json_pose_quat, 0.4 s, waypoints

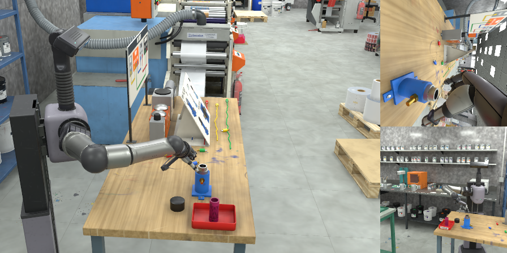R 512 -240 150, 62 -2 -79, 10 99 5, 55, tips 12 -6 104, 13 85 105, 5 37 62, -9 34 55. Base. Camera 83 -1622 945, 26 88 -40, 96 -27 2
{"arm": {"position": [0.512, -0.240, 0.150], "rotation": [0.325, 0.055, 0.944, 0.010], "gripper": 0.055, "thumb": [0.012, -0.006, 0.104], "index": [0.013, 0.085, 0.105], "middle": [0.005, 0.037, 0.062], "ring": [-0.009, 0.034, 0.055]}, "base": [0.000, 0.000, 0.000]}

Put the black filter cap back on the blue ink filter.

{"arm": {"position": [0.453, -0.280, 0.147], "rotation": [0.179, 0.155, 0.971, 0.008]}}
